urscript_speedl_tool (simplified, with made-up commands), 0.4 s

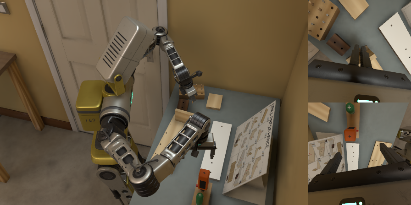R 115 1129 765, 0 100 0, -100 0 4, 104. L 142 1290 1243, 29 95 9, 32 -1 -95, 6. Base. Camera 1445, -4 73 69, 100 5 0

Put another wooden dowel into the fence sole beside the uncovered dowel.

right: speedl(in_tool([0.000, 0.000, 0.000, 0.00, 0.00, 0.00]), a=5)
right: rq_move(15)
left: speedl(in_tool([-0.131, 0.175, -0.041, -0.03, 0.01, 0.16]), a=5)
left: rq_move(255)
set_base([0.000, 0.000, 0.000])
